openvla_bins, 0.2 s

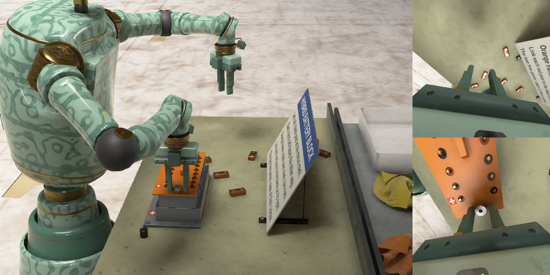R -75 129 1711, 2 93 38, 99 3 -12, 32. L 64 -160 2135, 2 93 37, 58 29 -76, 35. Base. Camera 875, -2 -93 -38

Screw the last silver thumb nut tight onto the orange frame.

128 128 128 128 110 121 48 128 128 128 128 128 128 80 128 128 128
